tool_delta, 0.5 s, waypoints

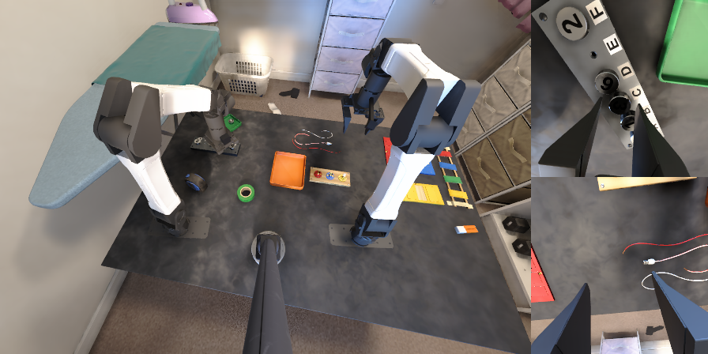R 324 501 477, -1 100 1, -100 -1 8, 75. L -194 595 501, 0 100 2, 75 -1 66, 41. Camera 1368, 0 87 50, 100 0 0

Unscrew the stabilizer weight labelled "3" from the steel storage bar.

L500500500500500500473
